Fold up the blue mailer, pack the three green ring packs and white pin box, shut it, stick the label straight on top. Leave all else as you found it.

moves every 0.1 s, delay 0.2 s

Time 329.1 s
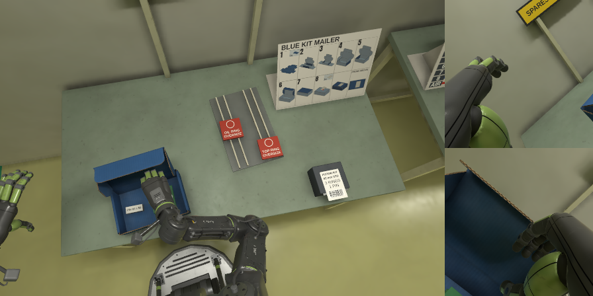C570 R446727302477591533453459579040t516519624i521574625m504575625r487576621l472577609e530739264 L368694284514581558484559421096t515536606i521370607m504369608r488369604l470376584e334712179

R546473520507491504500
R546473519507491504500
R545474519507491505500
R545474520507491505500
R545473520507491505500e551438470
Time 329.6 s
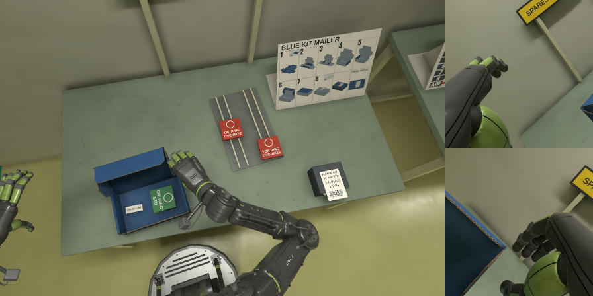C570 R469712313463584540445446563040t515519624i521574625m504575625r487576621l472577609e565719256 L368694284514581557484559421096t515536606i521370607m504369608r488369604l470376584e334712179

R534477516506493504500e534447478
R515488507
R503496501501499501500
hold
hold
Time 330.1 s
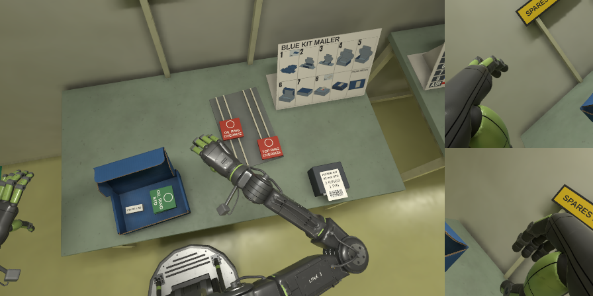C570 R482704319455579542442438553040t515519624i521574625m504575625r487576621l472577609e580699247 L368694284514581557484559421096t515536606i521370607m504369608r488369604l470376584e334712179

hold
Lt505497502
Lt532477510i502496498m500496501r500499500
Lt558445506i504491494m500489500r498497500l498500499
Lt560414487i505489492m500484498r496491496l495500500
Lt528400465i503493495m500484494r496491496l492501500
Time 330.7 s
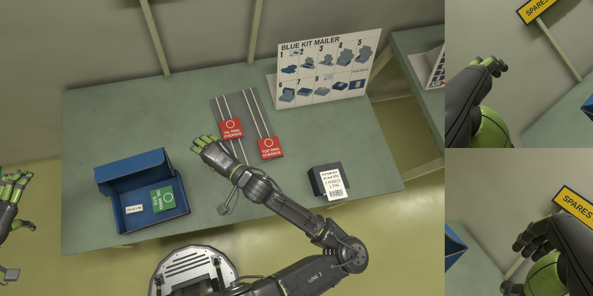C570 R482704320455579542442438553040t515519624i521574625m504575625r487576621l472577609e580699247 L368694284514581557484559421096t526531611i521369606m504368608r488368604l470376584e334712179

R500499499 Lt488414460i502496496r497492495l492499498
Lt471448476i501498498r498496497
Lt475478493m500499499r499498498
Lt487493500
L501509503499505499500t494498500
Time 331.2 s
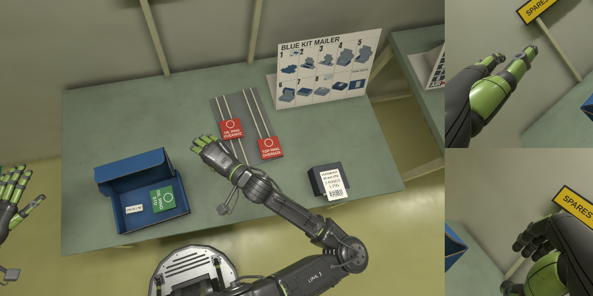C570 R482704320455579542442438553040t515519624i521574625m504575625r487576621l472577609e580699247 L368694284514581557484559421033t565400574i527357597m504347602r482356598l460377586e334712179

L502526509497515496500t497499500l500499498
L503538514495522495500e507514512
L502542517495524494500e511521523
L503542518495524494500l500499499e514523532
L504542517495524494500l499498498
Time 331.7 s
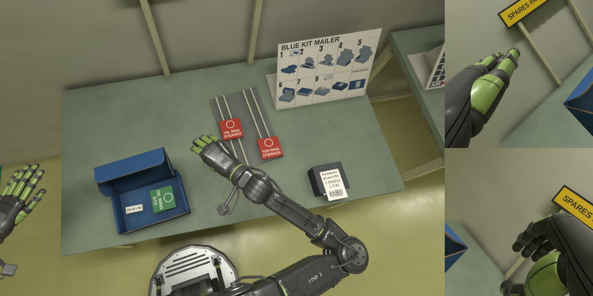C570 R482704319455579542442438553040t515519624i521574625m504575625r487576621l472577609e580699247 L369705287528582550471556422029t556396574i527356597m504347602r482356598l460378586e335715181

L505542517495524494500
L505542517496523495500l499498498
L504532512497518496500
L502514505498509498500
Ll500501501
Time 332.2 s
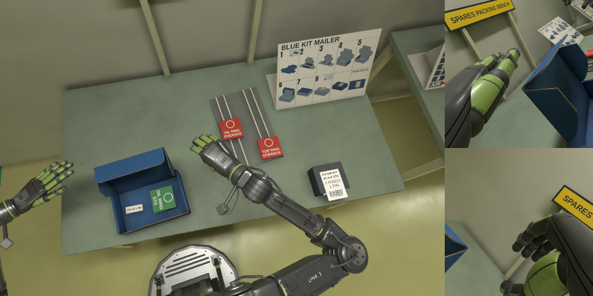C570 R482704320455579542442438553040t515519624i521574625m504575625r487576621l472577609e580699247 L373730297556580521444555438029t556396574i527356597m504347602r482356598l460376584e345725206

hold
hold
hold
L499500500
L499500500
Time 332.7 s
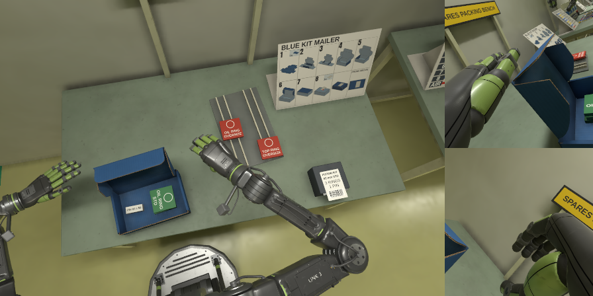C570 R482704319455579542442438553040t515519624i521574625m504575625r487576621l472577609e580699247 L373732297557580517441555440029t556396574i527356597m504347602r482356598l460377585e346725207

hold
hold
Rt500494500i500506500m500506500r500506500l500507500 L515500509
Rt500482500i500518500m500517500r500516501l501514499 L530502520
Rt500474500i500524501m500521501r500522501l500520496 L537503524
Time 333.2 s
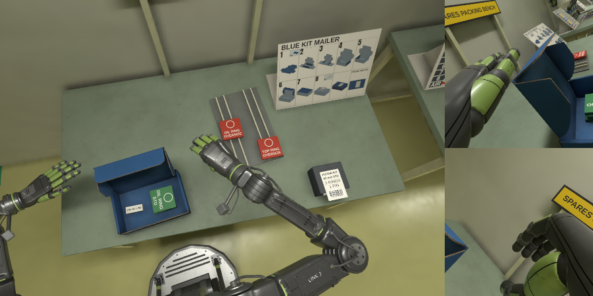C570 R482704320455579542442438553043t515518624i521576625m504576625r487577621l472579610e580699247 L375732299557580517442555440029t556396574i527356597m504347602r482356598l460377585e347725209

Rt500480500m500521500r500518500l500515495 L537504523
Rt500489499r500512499l500510496 L538506518501499500500
Ri500504499l500505497 L536509512
L523512503
L508514497
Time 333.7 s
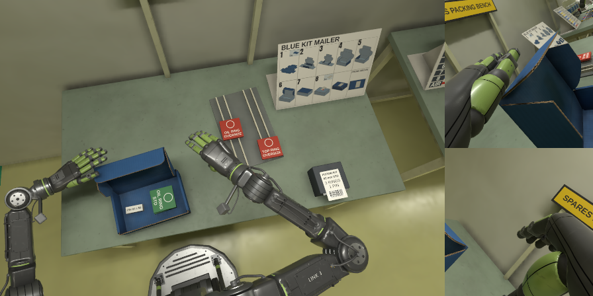C570 R482704320455579542442438553095t515492624i521600626m504603626r487602622l473599605e580699247 L396736311557580517442555440029t556396574i527356597m504347602r482356598l460377585e355729218

L501515494500500501500
L501515492
L503510485499500501500
L505504477500500502500
L506502472503500504500e490504474
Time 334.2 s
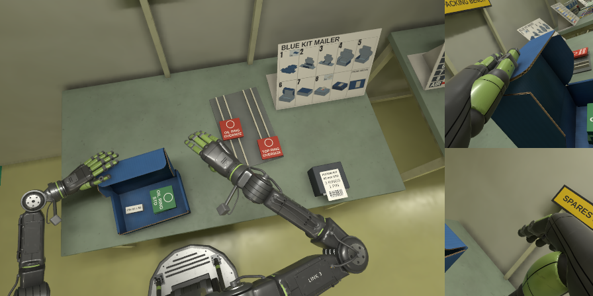C570 R482704320455579542442438553096t515491624i521603625m504603626r487603621l473599605e580699247 L399743308556581517441554440029t556396574i527356597m504347602r482356598l460377585e357732216

L506503471505500505500i500500499
L506505471506501505500i500501501
L507506472507501505500i499502503m500500501
L507507472507501505500i499502503r500500501
L507508473506501505500i499503504m500501501
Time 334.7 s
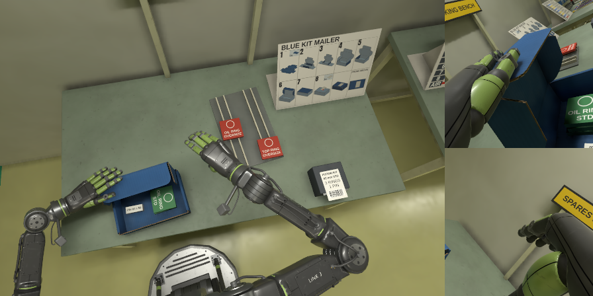C570 R482704320454579542442438553096t515491624i521603625m504603626r487603621l473599605e580699247 L402745294550583523437554444031t555396574i527354594m504347601r482355597l460377585e353735202

L506511474504501504500i499504504
L506514475503500503500r500502502
L506517476502500503500r501503503
L506518478501500502500i499504505r501502501
L505519479m501501501r500499498
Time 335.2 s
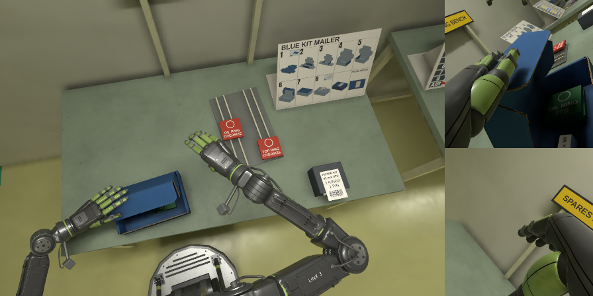C570 R482704320455579542442438553096t515491624i521603625m504603626r487603621l473599605e580699247 L406751280544584532433555450030t555396574i527355595m504346601r482357600l460377585e353737183

L505519480i499505505r500497496
L505521482m500501502
R497500497499501499500 L504521485i499504504m500501502r500499499
R484506487495505497500 L502514491
R470511478490509494500 Lm500501501
